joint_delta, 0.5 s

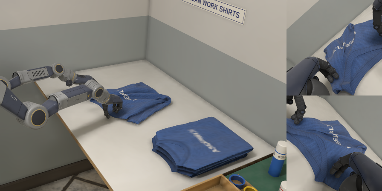R joints -4 46 -18 42 19 -42 -10, 700 -49 820, 13 5 -99, 91 38 14, 38, tips 15 20 124, 24 73 125, 6 73 125, -10 40 66, -21 39 60. L joints -31 39 55 60 3 -35 -41, 691 150 826, 35 -5 -94, -93 12 -35, 38, tips 15 -20 125, 23 -74 126, 6 -73 126, -10 -40 66, -22 -39 59. Torso joints 609. Base. Camera 15 -1300 1692, 50 73 -47, 84 -54 7

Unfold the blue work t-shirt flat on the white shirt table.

R498504501488505504497501t500500500i500500500m500501500r500500500l500500500 L503505500490489502504501t500500500i500500500m500500500r500500499l500500500
